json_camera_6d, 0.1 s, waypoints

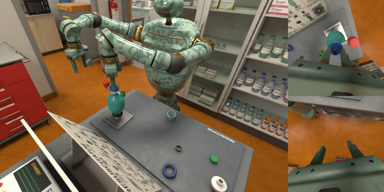R -371 -165 845, -2 80 60, -35 56 -75, 70. L -147 -53 696, -1 79 61, -21 -60 77, 30. Base. Camera 625, 2 -79 -61
{"right": {"position": [-0.371, -0.165, 0.845], "rotation": [0.938, 0.221, -0.267, -0.346, 0.563, -0.751], "gripper": 0.070}, "left": {"position": [-0.147, -0.053, 0.696], "rotation": [-0.978, 0.118, -0.174, -0.210, -0.601, 0.771], "gripper": 0.030}, "base": [0.000, 0.000, 0.000]}

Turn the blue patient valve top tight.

{"right": {"position": [-0.370, -0.165, 0.845], "rotation": [0.938, 0.218, -0.270, -0.347, 0.561, -0.752], "gripper": 0.070}, "left": {"position": [-0.147, -0.054, 0.696], "rotation": [-0.978, 0.118, -0.174, -0.209, -0.601, 0.771], "gripper": 0.030}, "base": [0.000, -0.001, 0.001]}
